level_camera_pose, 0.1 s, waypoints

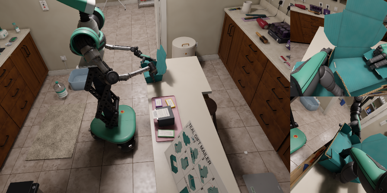R -19 1103 1388, 18 98 0, -18 3 98, 45, tips 14 23 125, 24 82 125, 6 84 124, -10 42 53, -22 41 53. L -57 1100 1575, 16 65 -75, -97 -3 -23, 96, tips 11 33 108, 19 -129 107, 4 -128 109, -13 -125 111, -28 -114 95. Base. Camera 2007, -6 68 73, 100 8 0
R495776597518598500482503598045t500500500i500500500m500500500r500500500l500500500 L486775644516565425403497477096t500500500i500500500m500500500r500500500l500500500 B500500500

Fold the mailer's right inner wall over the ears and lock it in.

R495779596514599501482502598030t501512498i500499500r499500505l501500500 L486776642514564425403495478096t503498501i501502501r500500499l498500498
